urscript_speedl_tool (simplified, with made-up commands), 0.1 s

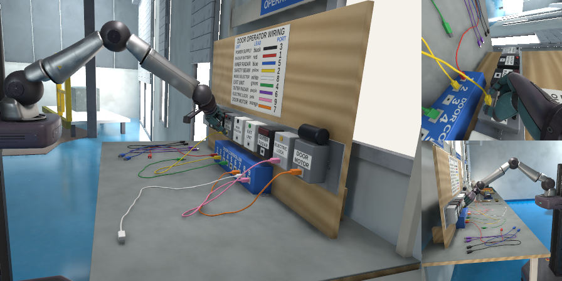R 62 228 1278, 66 71 23, -31 -2 95, 16, tips 15 25 124, 16 69 125, 7 43 66, -10 40 59, -22 40 54. Base. Camera 392, 1 21 98, 100 -6 0

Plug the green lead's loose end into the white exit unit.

speedl(in_tool([0.022, 0.033, -0.076, 0.00, 0.00, 0.00]), a=5)
rq_move(213)
set_thumb([0.000, 0.000, 0.000])
set_index([0.000, 0.000, 0.000])
set_middle([0.007, -0.008, 0.018])
set_ring([0.000, 0.000, 0.000])
set_little([-0.001, 0.005, 0.020])
set_base([0.000, 0.000, 0.00])
